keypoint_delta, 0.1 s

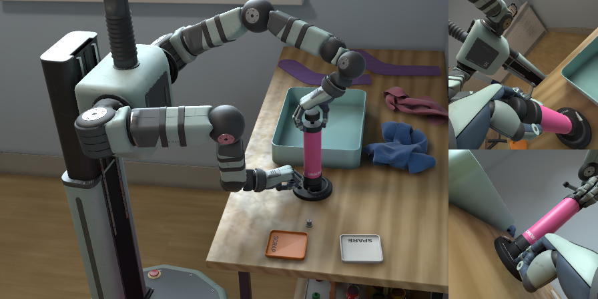R 126 1140 1543, 63 77 13, 76 -64 14, 0, tips 18 37 67, 14 40 105, 5 36 63, -8 34 56. L 166 944 1556, 0 100 -1, 100 0 -8, 44, tips 13 -10 105, 18 -67 106, 3 -67 106, -11 -60 102. Base. Camera 1158, -4 54 84, 100 7 0

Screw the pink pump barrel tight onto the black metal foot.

R500506500498501498498501499t500500500i501491496m500500500r500500500 L500499499486501496514501506t500499500i500501500m500500500r500501500 B500500500
